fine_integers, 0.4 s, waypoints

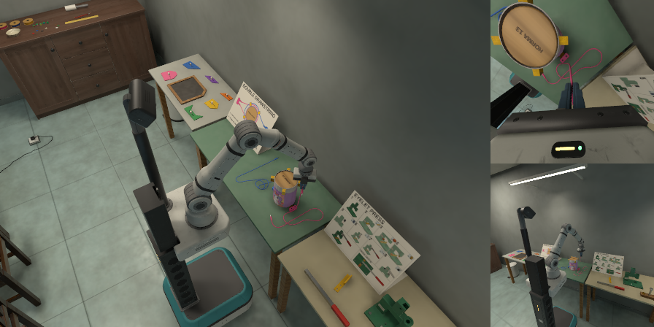R 576 -134 262, 1 0 -100, 76 -64 1, 3. Base. Camera -224 -936 1718, 33 57 -76, 86 -52 -2
57635,-13376,26208,28459,13221,89,317,0,0,0

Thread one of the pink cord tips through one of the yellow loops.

57437,-12643,25712,30751,6149,59,0,0,1,-1
